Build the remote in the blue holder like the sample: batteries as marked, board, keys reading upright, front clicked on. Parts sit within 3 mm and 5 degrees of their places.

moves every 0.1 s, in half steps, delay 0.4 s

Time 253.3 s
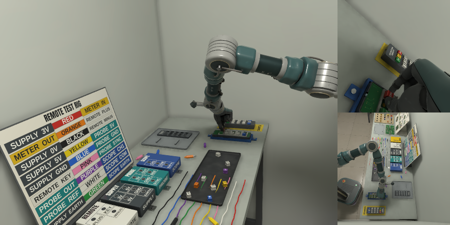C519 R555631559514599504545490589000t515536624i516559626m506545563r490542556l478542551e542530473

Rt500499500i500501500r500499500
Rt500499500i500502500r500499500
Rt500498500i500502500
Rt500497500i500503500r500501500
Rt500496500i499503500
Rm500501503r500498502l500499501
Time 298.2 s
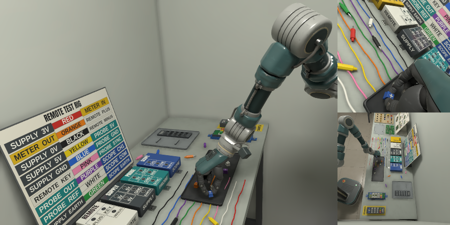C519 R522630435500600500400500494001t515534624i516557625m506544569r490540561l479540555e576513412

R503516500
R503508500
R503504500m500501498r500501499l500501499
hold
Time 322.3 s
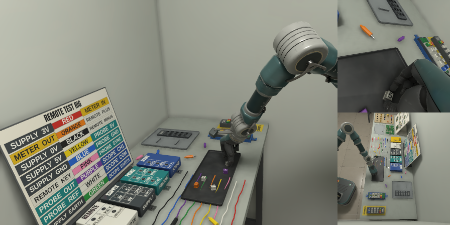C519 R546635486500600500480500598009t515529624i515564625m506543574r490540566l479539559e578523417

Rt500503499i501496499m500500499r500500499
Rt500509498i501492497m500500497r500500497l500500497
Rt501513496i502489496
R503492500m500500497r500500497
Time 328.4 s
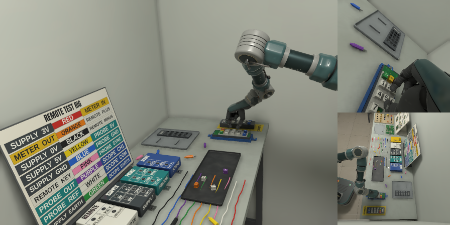C519 R566624548490599507410488543009t515530624i515564625m507544568r490541561l478540555e569528482

R453492366498482497500r500499501l501500501e518458406
R454496368498482497500m499500502r500499501e521468406
R454498368498482497500m499500502e525474408
R454502368498480497500m500500502r500500501l500499501e527478411
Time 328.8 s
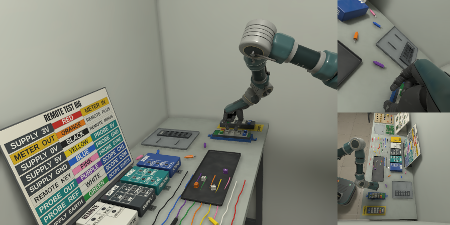C519 R558619529491599505406490532010t515529624i515565625m507544570r490541564l478540558e569520468

R454504368498480497500m500500502r500500501e530482415
R455506369498482497500e532488421
R454506368498482497500e534492424
R454510368498482497500e533496429
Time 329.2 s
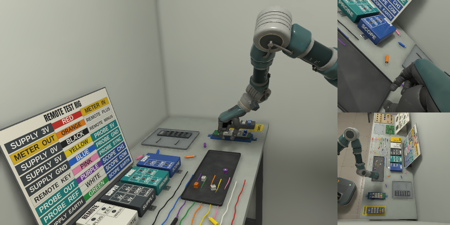C519 R549619502493600503402493520010t515529624i515565625m506543573r490540565l479540559e573513448

R454514368499480496500e530502439
R457518378499482496500e521508450
R463520394498482497500e513512463
R473524418498484497500e500520476
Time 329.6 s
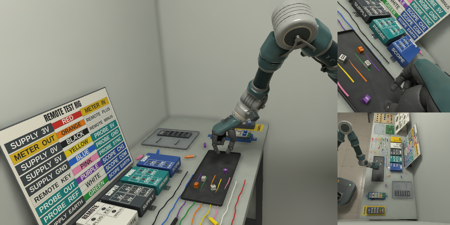C519 R539620475496600501400496507010t515529624i515565625m506543574r490540566l478539560e580510430

R483530446499486498500e491528484
R492526471
R497516490500496500500
hold
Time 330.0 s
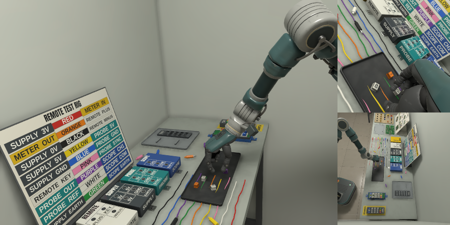C519 R531624452499600500400499494010t515529624i515565625m506543574r490540566l478539560e585511419

hold
hold
R491506509500502500500
R482516516
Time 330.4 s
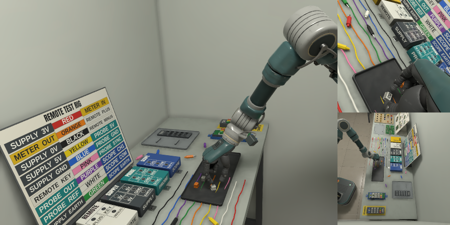C519 R528629447500600500401500489010t515529624i515565625m506543574r490540566l478539560e584515416

R484522516
R496522508
R503518500
R504516499
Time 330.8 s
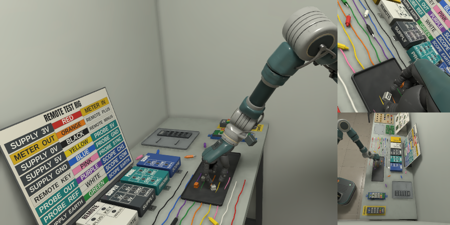C519 R527630448500600500401500490010t515529624i515565625m506543574r490540566l478539560e584515417

hold
R503502500
hold
hold
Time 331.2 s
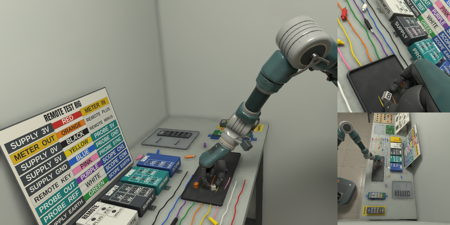C519 R526634449500600500401500490010t515529624i515565625m506543574r490540566l478539560e580520417

R503500500
hold
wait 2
Rt500502500i500498500
Rt500504500i501496500
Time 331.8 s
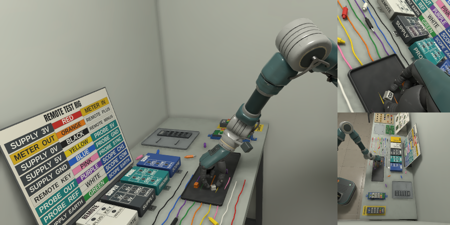C519 R526635449500600500401500490010t515529624i515565625m506543574r490540566l478539560e580521417

hold
Rt500504500i500496500
Rt500503500i500496500
Rt500500499i500499500
Rt501505498i501495498m500500499r500500499l500500499
Rt501510497i502490496m500500497r500500497l501500497
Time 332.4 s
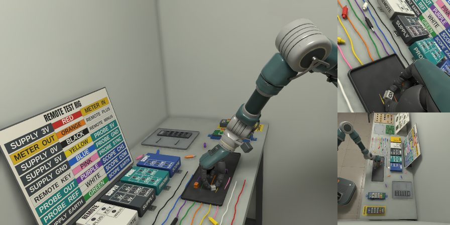C519 R526635449500600500401500490005t515533624i516561625m506543574r490540566l478539560e580522417

R503498500t501512497i502489496
R503484500m500500497r500500497l501501497
R504470502498502501500m500500497r500500497l501501497e508472514
R512458516501506502500m500500497e514464512
R522456538504512505500m500500497r500500497l500500498e514468509
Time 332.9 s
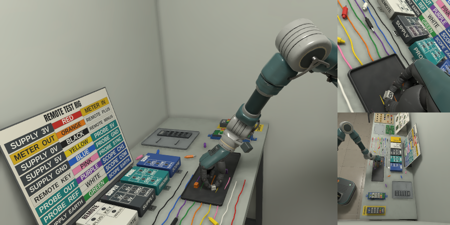C519 R526635449500600500401500490003t515533624i516559625m506544573r490540565l479539559e580522417

R537458572506516505500m500500497r500500497l500500498
R548466601506518505500
R556474620505518504500m500500497r500501497l500501498e481494538
R559478623505516504500e473498551
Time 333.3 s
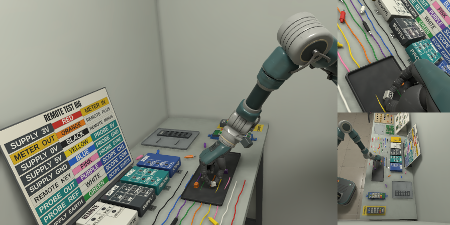C519 R526631450500600500400500491002t515534624i516559625m506544569r490540561l479540555e582517418

R560482624505516504500m500500497e468504558
R560484624508518504500e466512559
R560488624508518504500m500501498r499501499l500501499e462518567
R560490622507518503500e462522574
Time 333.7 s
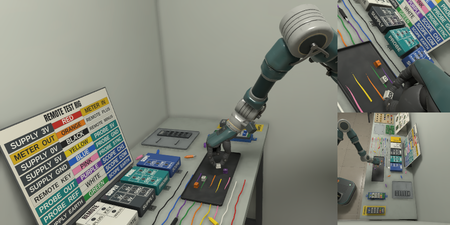C519 R535624468497600504400496503002t515534624i516559625m506544566r490540558l479540553e582514421

R560494622507516503500e462526581
R561496623507516503500e464530587
R560498624507518503500e468534592
R559500623507518503500e473538596
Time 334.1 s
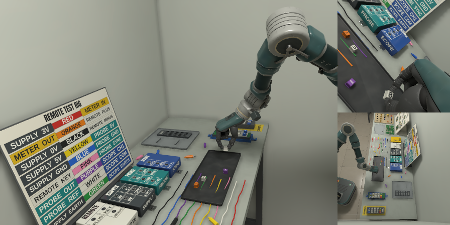C519 R546620493495599509401493514003t515534624i516559625m506544563r490541557l478541552e575515433

R559504623508518504500e479542601
R558508618510518503500e486546597
R548514598508518501500
R535518573508516501500
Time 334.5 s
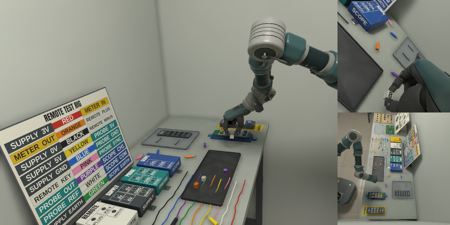C519 R558620518494599514404491526003t515534624i516559625m506545562r490542556l478542551e569520450

R520522542507512503500
R512526521504508502500
R506518505
hold
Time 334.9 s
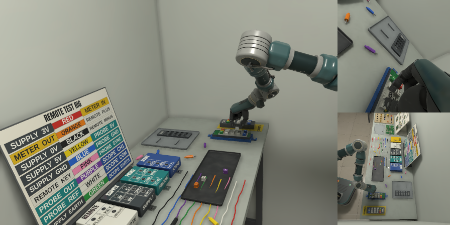C519 R569622541495598519408488537003t515534624i516559625m506545562r490542556l478542551e566528469

hold
hold
R502500499500502500500t502511497r500501500
hold
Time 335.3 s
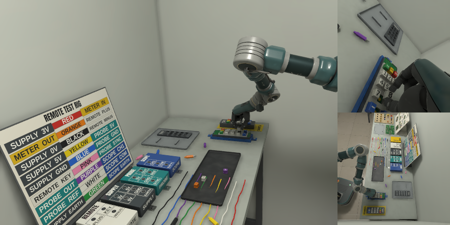C519 R572626547495597522410486542003t515534624i516559625m506545562r490542556l478542551e565533475

R500508500503504500500
R502516499504506499500
R502520499
R502516499502502499500
R502508499
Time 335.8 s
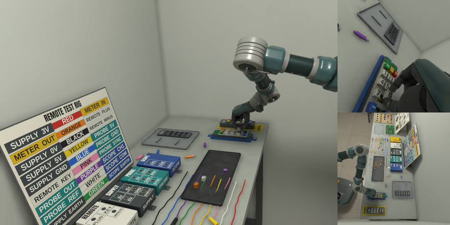C519 R572626547495597522411486543003t516534624i516559625m506545562r490542556l478542551e565532474

R505502496
hold
R504500495
hold
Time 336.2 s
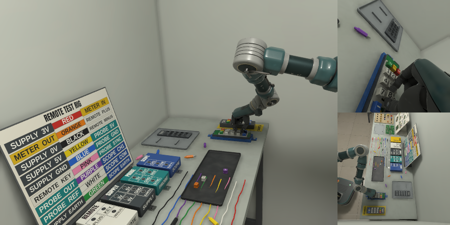C519 R571630547497597524412486545003t516534624i516559625m506545562r490543556l478542551e565534475

R503502498497500502500
R504502505484500509500
R506502508472498513500
R506502508475498510500
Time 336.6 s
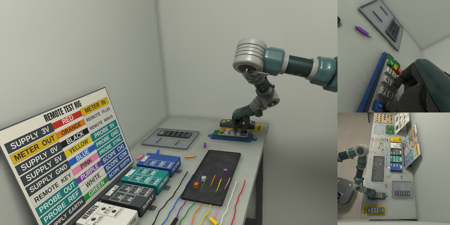C519 R572630547497597525412486545003t516534624i516559625m506545562r490543556l478542551e565534475

hold
hold
hold
Rt501505498i500495498
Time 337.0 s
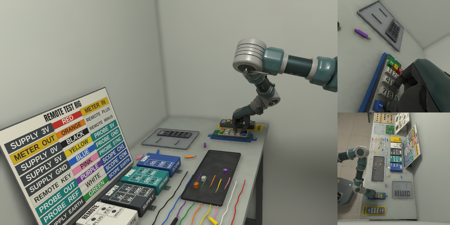C519 R572630547492598516412486546003t515534624i516559625m506545562r490543556l478542551e566534479

Rt501500500i500499500
R503502498t500499500i500501500
Rt500498500i500501500
Rt500497500i500501499
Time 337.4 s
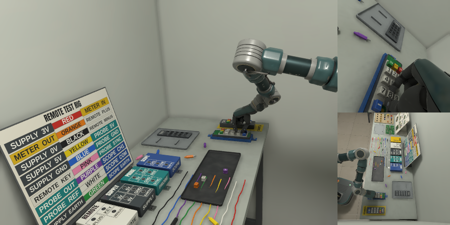C519 R572630547490599511412486546003t515535624i516560625m506545562r490543556l478542551e566535482

Ri500501500
Rt501496501i500501500
Rt501496501i500501500
R502500499t501495501
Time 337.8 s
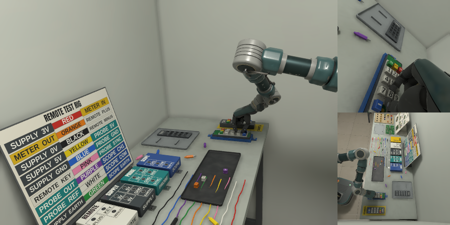C519 R572631547490599511412486546004t515534624i516562625m506545562r490543556l478542551e566535482

R503498498i500501500
R503490498t501495501
R503478498t500499500e503486493
R499466496500492500500m500499503r500499502l500499501
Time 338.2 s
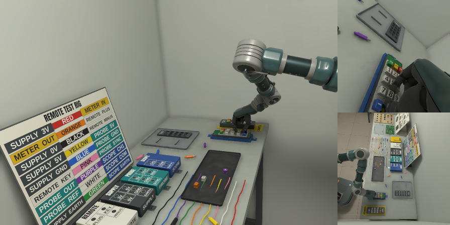C519 R572631547490599511412486546005t516533623i516563625m506545562r490543556l478542551e566535482

R496460488499478498500t499501500m500499507r500499504l501497503
R482460468498462497500t499500500i499501500m500499509l501498505
R465466441498450497500r500499506l500499503
R450474413498444497500m500500505l500500502
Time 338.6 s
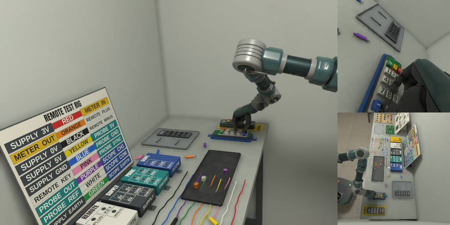C519 R572629547490599511412486546010t516529624i516563625m506545562r490543556l478542551e566534481

R437482392496442495500m500500502r500499505l500500502
R431488380496442495500m500500502r500500502e499472427
R427494378498442494500r500500502l501500502e504472426
R427498378499442496500
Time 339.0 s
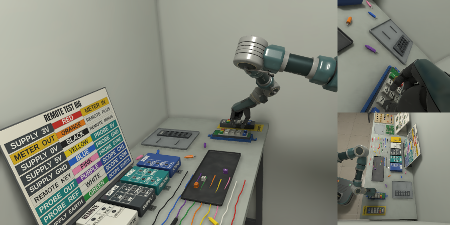C519 R569621541490599507404488525009t515529624i515565625m506543571r490541561l478539555e566531476

R427500378499442496500l501500502
R428502379499442496500l500500502
R428506379499442496500
R428510379499442496500e508506445
